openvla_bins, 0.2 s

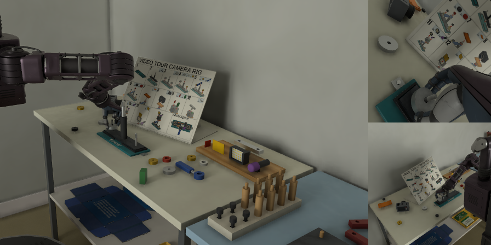R -293 9 1673, 0 95 32, 60 -26 76, 37, tips 13 15 105, 20 65 105, 5 64 105, -8 35 47, -19 36 42. Base. Camera 636, 3 -94 -34

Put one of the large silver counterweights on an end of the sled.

128 134 130 128 128 128 71 128 128 128 128 128 128 128 128 128 128 128 128 128 128 128 128 128 128
